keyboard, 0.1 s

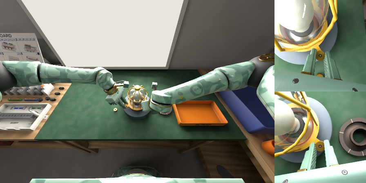R 68 457 284, -10 89 44, 97 -2 25, 19. L -73 458 296, 42 90 -13, -28 0 -96, 19. Base. Head 0 49. Camera 527, 0 75 66, 100 0 0

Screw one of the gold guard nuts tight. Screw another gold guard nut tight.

R> q3 x19 L> s1 q3 x19
